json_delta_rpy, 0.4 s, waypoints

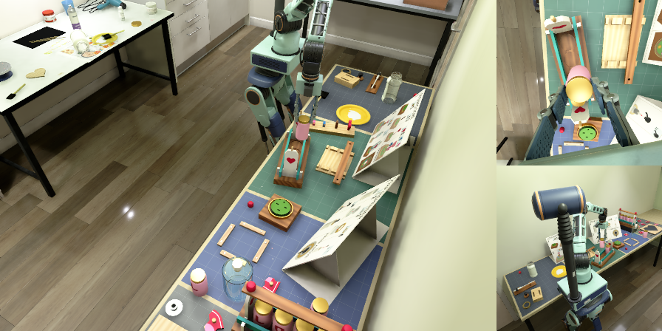R 332 -478 254, 0 0 -100, 95 32 0, 46. Base. Camera 703 -1634 1141, -34 63 -70, 88 48 1

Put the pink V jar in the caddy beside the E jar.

{"arm": {"position": {"x": -12.5, "y": -33.7, "z": 5.3}, "rotation": {"roll": -0.5, "pitch": 0.0, "yaw": -0.7}, "grip": 0.26}, "base": {"forward": 0.0, "left": -0.2, "turn_left": 0.0}}
